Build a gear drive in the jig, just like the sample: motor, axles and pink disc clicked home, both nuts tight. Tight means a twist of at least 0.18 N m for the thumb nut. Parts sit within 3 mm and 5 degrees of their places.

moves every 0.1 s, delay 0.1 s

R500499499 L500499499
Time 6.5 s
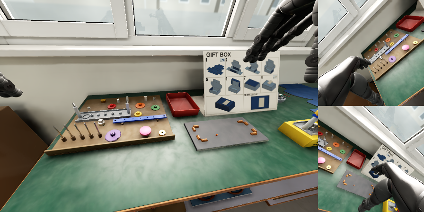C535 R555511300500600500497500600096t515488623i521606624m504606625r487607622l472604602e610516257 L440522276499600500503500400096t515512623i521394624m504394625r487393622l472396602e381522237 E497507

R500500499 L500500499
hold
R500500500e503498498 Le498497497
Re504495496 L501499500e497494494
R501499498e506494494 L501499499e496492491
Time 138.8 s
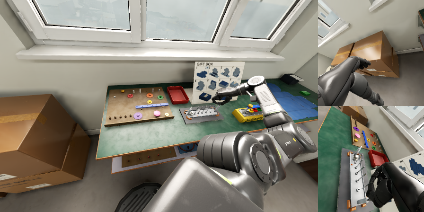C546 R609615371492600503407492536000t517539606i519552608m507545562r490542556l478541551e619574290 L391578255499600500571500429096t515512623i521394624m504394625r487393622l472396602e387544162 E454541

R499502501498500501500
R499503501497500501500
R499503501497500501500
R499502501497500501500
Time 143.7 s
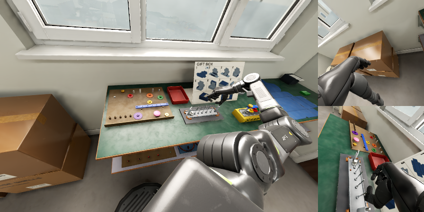C546 R602613372488599494408491537009t518530607i518564608m506544574r490540566l479540558e618572295 L391578255499600500571500429096t515512623i521394624m504394625r487393622l472396602e387544162 E454541

R444502507500503500500l500499501
R444505507501504500500
R444506507501504500500e496503508
R444505507501504500500
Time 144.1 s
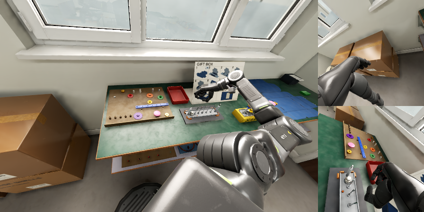C547 R579614375489599494410492542009t518530607i518564608m506544574r490540566l479539559e618572295 L391578255499600500571500429096t515512623i521394624m504394625r487393622l472396602e387544162 E454541

R443505507501504500500
R444505507500504500500
R445505507500504500500
R445505507501505500500e489487525
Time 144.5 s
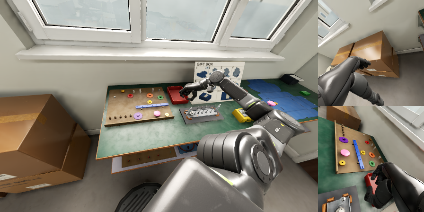C546 R556616379489599495412493547009t518530607i518564608m506544574r490540566l479539559e615570302 L391578255499600500571500429096t515512623i521394624m504394625r487393622l472396602e387544162 E454541

R445506507501505500500e485486529
R444505507501505500500e482480532
R445505507501505500500e478471536
R445506507501505500500
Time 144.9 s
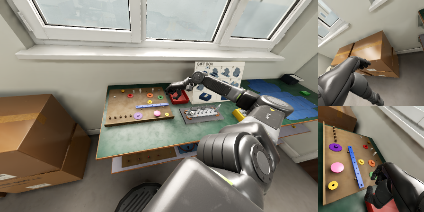C547 R533619382489599496415493553009t518530607i518564608m506544574r490540566l479539559e609563314 L391578255499600500571500429096t515512623i521394624m504394625r487393622l472396602e387544162 E454541

R444506506501504500500
R445505507501504500500
R444506507501504499500
R444505507501505500500
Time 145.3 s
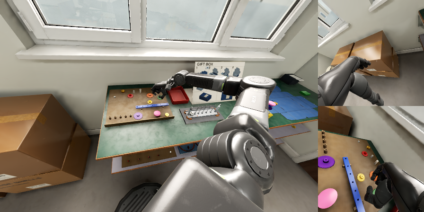C547 R510621385490599497419493558009t518530607i518564608m506544574r490540566l479539559e596553330 L391578255499600500571500429096t515512623i521394624m504394625r487393622l472396602e387544162 E454541

R445505507501505500500e453494527
R445504507501505500500e451497524
R446505507501504500500e449497521
R446504507501504500500
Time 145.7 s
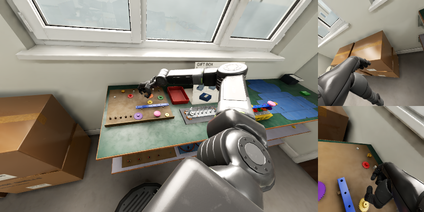C546 R487625388490599498422494563009t518530607i518564608m506544574r490540566l479539559e576550342 L391578255499600500571500429096t515512623i521394624m504394625r487393622l472396602e388544162 E454541

R446505507501504499500
R446504507501504500500
R446504507501504500500
R447505507501503500500e442508502
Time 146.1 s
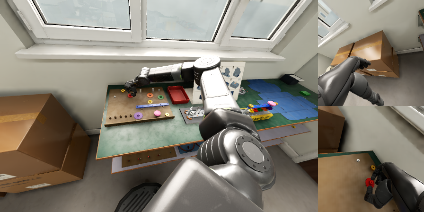C547 R464627391491600499426494567009t518530607i518564608m506544574r490540566l479539559e554550348 L391577255500600500571500429096t515512623i521394624m504394625r487393622l472396602e388544161 E454541

R450508507501503500500e444508497
R458511506
R471514504501502500500
R484511502
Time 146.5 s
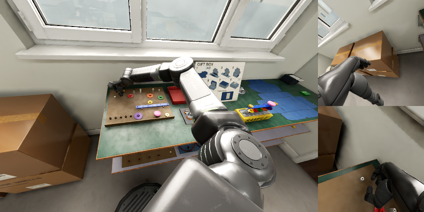C547 R443631394491600500428494570009t518530607i518564608m506544574r490540566l479539559e531554347 L391578255500600500571500429096t515512623i521394624m504394625r487393622l472396602e388544161 E454541

R495505501
hold
hold
hold
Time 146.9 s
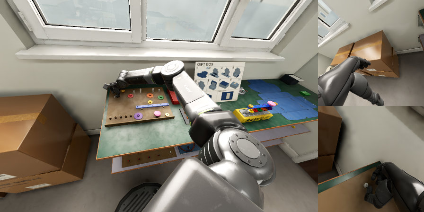C547 R438634395491600500429494570009t518530607i518564608m506544574r490540566l479539559e526557346 L391578254500600500571500429096t515512623i521394624m504394625r487393622l472396602e388544161 E454541

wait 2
R502498501
hold
R502499500
hold
